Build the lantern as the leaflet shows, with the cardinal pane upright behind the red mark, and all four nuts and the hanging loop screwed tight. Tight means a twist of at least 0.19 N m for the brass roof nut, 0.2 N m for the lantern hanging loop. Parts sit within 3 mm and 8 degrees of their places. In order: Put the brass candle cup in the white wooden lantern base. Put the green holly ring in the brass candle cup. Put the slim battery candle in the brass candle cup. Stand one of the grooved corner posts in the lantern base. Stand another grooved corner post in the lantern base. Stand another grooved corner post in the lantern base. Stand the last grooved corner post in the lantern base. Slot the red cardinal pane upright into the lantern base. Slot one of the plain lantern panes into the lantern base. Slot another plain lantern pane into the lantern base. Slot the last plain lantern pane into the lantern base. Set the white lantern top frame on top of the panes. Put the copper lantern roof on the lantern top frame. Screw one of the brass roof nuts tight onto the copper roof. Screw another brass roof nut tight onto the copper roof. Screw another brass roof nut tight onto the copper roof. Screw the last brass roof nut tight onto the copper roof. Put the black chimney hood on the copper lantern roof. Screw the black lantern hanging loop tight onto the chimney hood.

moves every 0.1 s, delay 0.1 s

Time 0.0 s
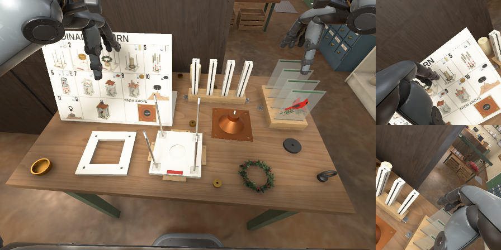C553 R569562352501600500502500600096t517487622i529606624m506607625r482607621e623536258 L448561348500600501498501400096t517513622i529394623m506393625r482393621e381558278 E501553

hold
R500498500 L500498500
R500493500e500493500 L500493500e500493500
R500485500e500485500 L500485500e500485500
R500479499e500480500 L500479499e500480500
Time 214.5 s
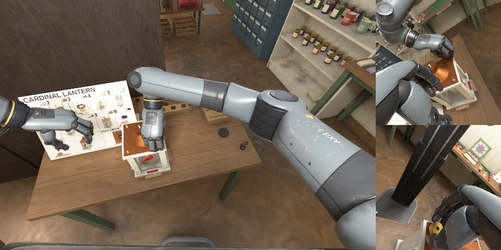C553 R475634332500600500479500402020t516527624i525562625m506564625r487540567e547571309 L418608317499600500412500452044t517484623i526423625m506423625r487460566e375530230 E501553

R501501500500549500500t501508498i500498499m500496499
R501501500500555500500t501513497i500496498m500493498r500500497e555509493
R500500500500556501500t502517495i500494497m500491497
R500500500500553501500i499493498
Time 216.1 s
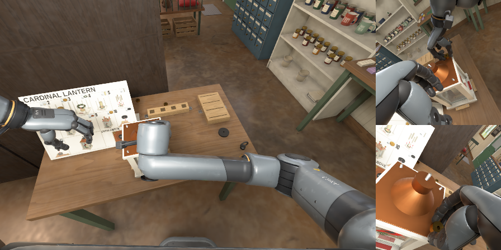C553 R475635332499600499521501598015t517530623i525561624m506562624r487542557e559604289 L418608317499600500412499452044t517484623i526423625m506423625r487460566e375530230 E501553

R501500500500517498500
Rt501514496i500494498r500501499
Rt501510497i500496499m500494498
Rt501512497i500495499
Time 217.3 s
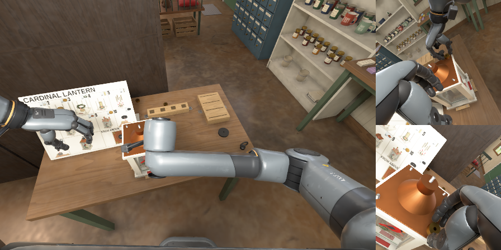C553 R475632332501600500461500592023t517526624i525565624m506566625r486543557e572597292 L418608317499600500412500452044t517484623i526423625m506423625r487460566e375531230 E501553

R500499499499445501500i500504500r500497506
R500498500499445501500i500503500r500498507
R500498500499447501500
R501499500499449501500r500500504
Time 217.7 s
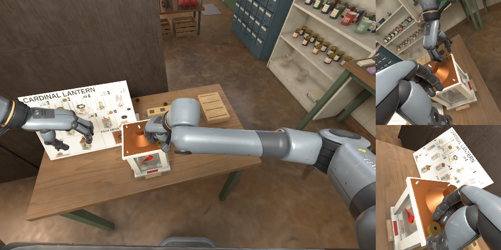C553 R475632332502600500407502536030t517523624i526570624m506570624r487540565e582583298 L418608317499600500412499452044t517484623i526423625m506423625r487460566e375530230 E501553

R501499500499450501500
R500498501499451501500
R499498500499451502500
R499498499499449501500
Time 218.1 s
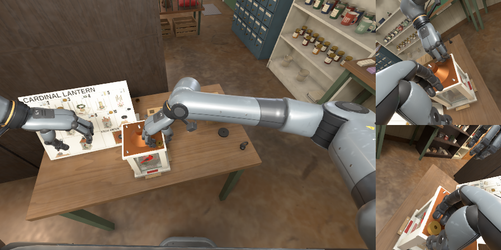C553 R475632332501600501406501465030t517523624i526570624m506570624r487540567e575573305 L418608317499600500412499452044t517484623i526423625m506423625r487460566e375530230 E501553

R499498499499447501500
R499498499499446500500
R499499499499446500500
R498499499499452500500
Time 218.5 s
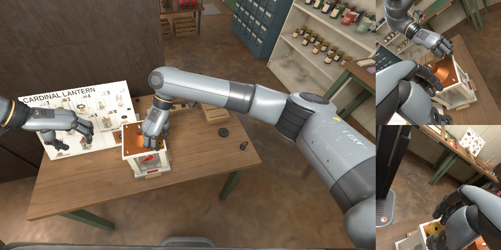C553 R475632332500600500459500409030t517523624i526570624m506570624r487540567e554571309 L418608317499600500412499452044t517484623i526423625m506423625r487460566e375530230 E501553

R499499499500461500500
R500499499500476500500
hold
hold
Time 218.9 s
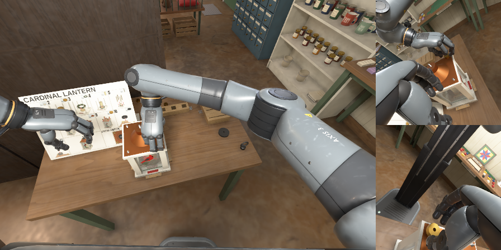C553 R475632332499600500496500400030t517523624i526570624m506570624r487540567e543569309 L418608317499600500412499452044t517484623i526423625m506423625r487460566e375530230 E501553

hold
R500503500t500502500i500499500m500499500
R499507501t500506500i500496500m500495500e497499500
R499506500
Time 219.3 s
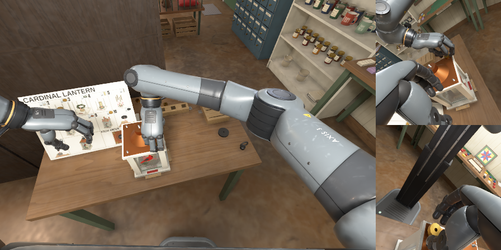C553 R475633332500600500496500400027t517525624i526569624m506569624r487540567e542569309 L418608317499600500412499452044t517484623i526423625m506423625r487460566e375530230 E501553

R500503500500501500500t500505500i500496500m500495500
R501501500500502500500t500504500i500496500m500495500
R501500500500505500500t500499500i500496500m500495500
R500500499500511500500i500496500m500501500
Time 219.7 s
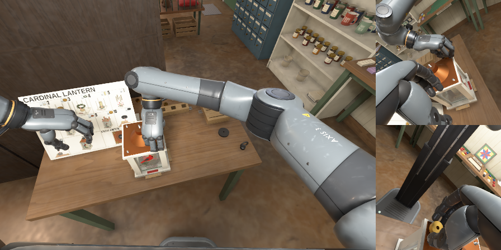C553 R475634332500600500492500400019t517528624i525564624m506564625r487540567e543569309 L418608317499600500412499452044t517484623i526423625m506423625r487460566e375530230 E501553

R500500499500519500500i500496500m500501499
R501501500500534500500t500502499i500501500m500499499
R500501501500548500500t501508498i500499499m500495499r500500499e550508497
R501500501500555501500t501512497i500496498m500493498r500500497
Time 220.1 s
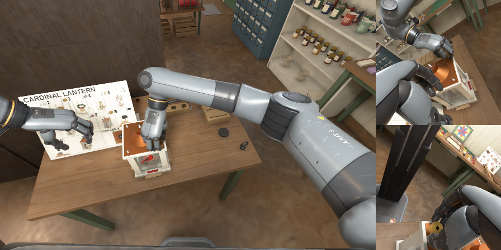C553 R475634332501600500446500416019t517528623i525564625m506563624r487540567e557572309 L418608317499600500412500452044t517484623i526423625m506423625r487460566e375530230 E501553

R501500500500556501500t502514497i499492498m500493498
R501500499500555501500t502514496i499491497m500492497r500500497
R500500499500552500500t502514496i499490497r500500497e539510484
R499500499500550500500r500500497e529519481
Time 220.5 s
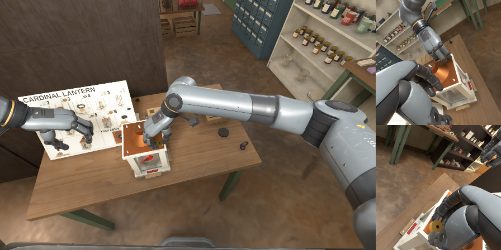C553 R475634333501600500402501481016t516530623i525564624m506562624r487540563e577576303 L418608317499600500412500452044t517484623i526423625m506423625r487460566e375530230 E501553

R499500500501549501500r500500497
R499500499501551501500r500500497
R499500499501554500500
R499500500501556500500r500501497
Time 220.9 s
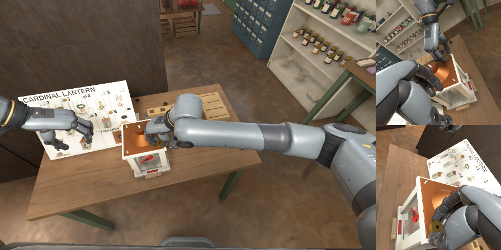C553 R475634332501600499416501555016t516530623i525563624m506561624r487540559e581588295 L418608317499600500412499452044t517484623i526423625m506423625r487460566e375530230 E501553

R499500501501556500500
R499500501501557500500
R499501501501557499500e453523492
R500500501501551499500t503515496i499492498r500502499
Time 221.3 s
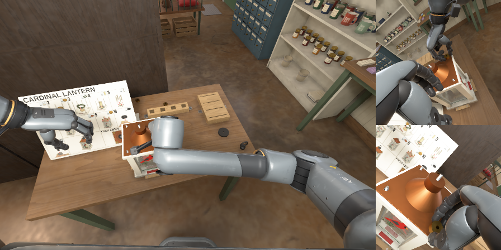C553 R475635333499600499486501599016t516529623i525563624m506561624r487541557e566602289 L418608318499600500412499452044t517484623i526423625m506423625r487460566e375530230 E501553

R500500501501542498500e458509495
R500500501500529498500
R500500501500513499500
hold
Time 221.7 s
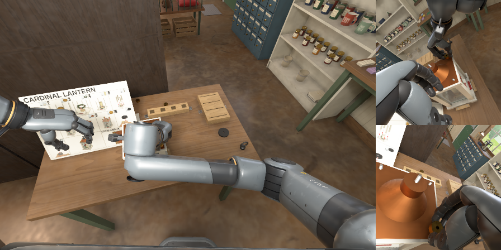C553 R475635332500600499529501596016t516529623i525562624m506561624r486543556e554605287 L418608317499600500412499452044t517484623i526423625m506423625r487460566e375530230 E501553

hold
hold
R499499501500498499500t502508498i500496499m500497499
R499498501500494499500t499500500i500500501m500501500
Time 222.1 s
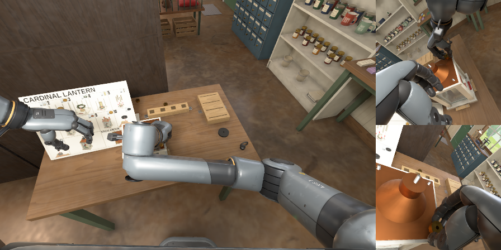C553 R475635333500600499527501596017t516529623i525563625m506561624r486543556e554605288 L418608317499600500412499452044t517484623i526423625m506423625r487460566e375530230 E501553

R499495501500480500500t500499500i500501500
R499493500500466500500t500499500i500502500m500502500
R500494499500456500500t500499500m500502500e542483511
R501496499500449500500t500498500i500503500m500502500e546478511
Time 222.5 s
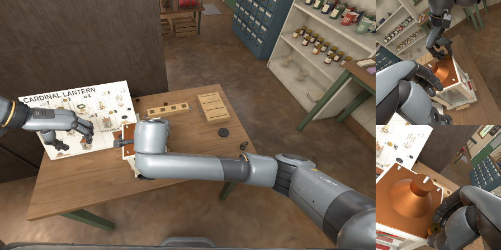C553 R474633332501600499483501599020t516527624i525564625m506563624r486543556e566600291 L418608317499600500412500452044t517484623i526423625m506423625r487460566e375530230 E501553

R501498499500447500500t500495500i501505500m500507500r500498504e543475509
R501499500500446501500t501497500m500506500r500497506
R501499500499446501500r500498507
R501499500499447501500i500502500r500499506
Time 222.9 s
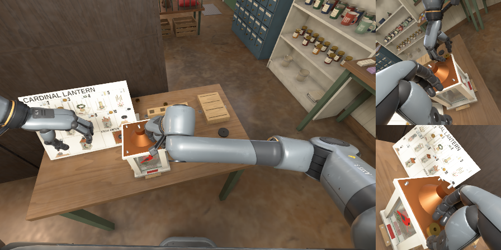C553 R475632332501600500412501548030t517523624i526569625m506569624r487540563e581588295 L418608317499600500412499452044t517484623i526423625m506423625r487460566e375531230 E501553

R500499501499449501500r500500504
R501500501499451500500r500500503
R501499501500450500500
R500499500499449501500
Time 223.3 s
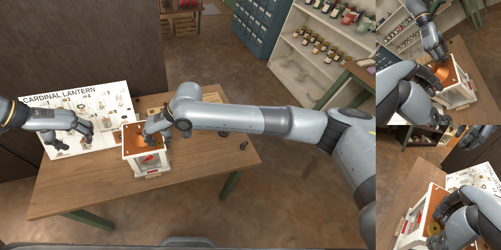C553 R475632333501600501401501484030t517523624i526570625m506570624r487540566e578574303 L418608317499600500412499452044t517484623i526423625m506423625r487460566e375530230 E501553

R499499499499448501500
R499499499499447500500
R500499500499446499500
R500499500499446499500
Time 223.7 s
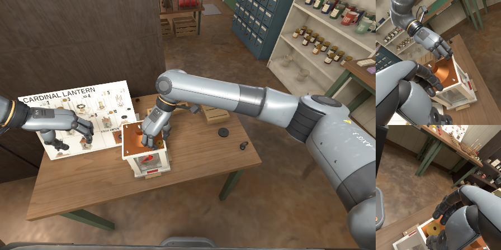C553 R475632333499600501441500419030t517523624i526570625m506570624r487540566e560572309 L418608317499600500412499452044t517484623i526423625m506423625r487460566e375530230 E501553

R499499499499452499500
R500499499499460499500
R501499499500474499500
hold
